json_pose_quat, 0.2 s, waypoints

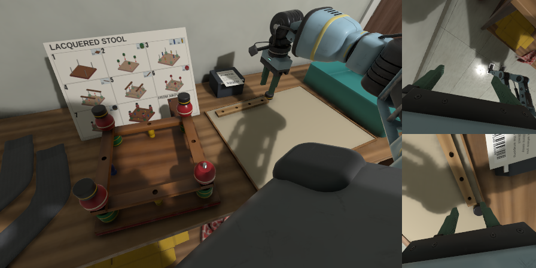R 503 -627 86, 0 1 -100, 91 -41 0, 50. L 303 547 156, 0 0 -100, 0 -100 0, 110. Base. Head -39 47. Camera 190 -50 468, 53 -43 -73, -63 -78 0
{"right": {"position": [0.503, -0.627, 0.086], "rotation": [0.005, -0.840, -0.543, -0.003], "gripper": 0.050}, "left": {"position": [0.303, 0.547, 0.156], "rotation": [0.000, -1.000, -0.001, -0.001], "gripper": 0.110}, "base": [0.000, 0.000, 0.000], "head": [-0.679, 0.819]}

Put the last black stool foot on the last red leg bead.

{"right": {"position": [0.507, -0.658, 0.080], "rotation": [-0.001, -0.821, -0.572, 0.000]}, "left": {"position": [0.303, 0.548, 0.156]}, "head": [-0.678, 0.819]}
